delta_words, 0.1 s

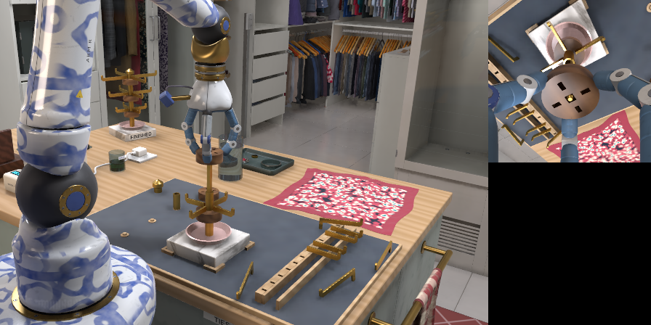R -60 334 1002, 0 100 1, 7 -1 100, 51, tips 0 -32 146, 29 17 146, -29 17 146. Base. Camera 572, 1 34 94, 100 -3 0

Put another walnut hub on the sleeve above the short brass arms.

R down 11 close 15t500508497i489494497m510493496 B500500500
